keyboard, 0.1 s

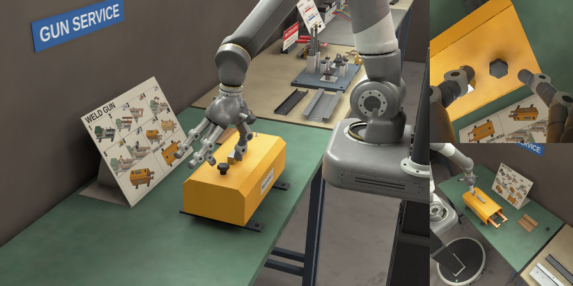R 26 653 1310, -9 99 -6, -83 -11 -55, 63, tips 0 -51 176, 30 121 160, 0 35 178, -30 125 156. Base. Camera 851, 0 42 91, 100 0 0

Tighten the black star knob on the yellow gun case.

> x11 thumb 0 4 0
